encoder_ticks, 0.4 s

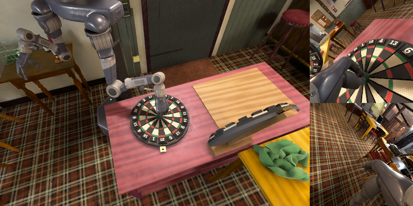R joints 91 22 -70 142 31 -107 5, 333 -271 183, 0 1 -100, 100 0 0, 96, tips 15 -12 123, 21 106 124, 4 106 125, -13 107 122, -28 104 102. L joints 51 22 57 97 17 -96 -67, 139 586 47, 0 1 -100, -79 -62 -1, 0, tips 15 -42 124, 23 -48 125, 6 -47 123, -10 -40 58, -21 -40 53. Torso joints 600. Base. Camera 579 832 887, -49 -31 -82, -50 87 -3
3078,2295,1256,3659,2399,829,2105,96,15,-12,123,21,106,124,4,106,125,-13,107,122,-28,104,102,2634,2294,2698,3155,2238,958,1287,0,15,-42,124,23,-48,125,6,-47,123,-10,-40,58,-21,-40,53,600,0,0,2048

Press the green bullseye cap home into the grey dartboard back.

3049,2312,1264,3662,2398,822,2132,96,15,-12,123,21,106,124,4,106,125,-13,107,122,-28,104,102,2627,2278,2704,3112,2247,1005,1274,0,17,-64,115,21,-39,120,5,-41,119,-11,-42,57,-21,-41,51,599,0,0,2048
